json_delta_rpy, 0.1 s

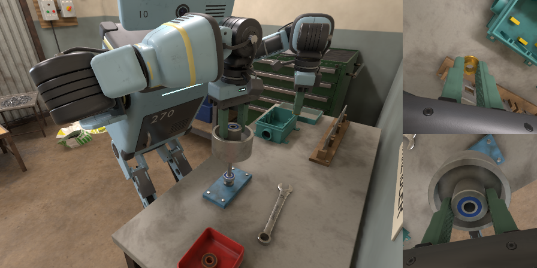R 445 -65 1046, 0 1 -100, -19 -98 -1, 41. L 459 222 1017, -1 0 -100, -50 86 0, 16. Base. Camera 769 -451 1323, -65 57 -50, 67 74 -1

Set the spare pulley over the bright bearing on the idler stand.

{"right": {"position": {"x": -0.5, "y": 0.2, "z": -6.9}, "grip": 0.29}, "left": {"grip": 0.07}}
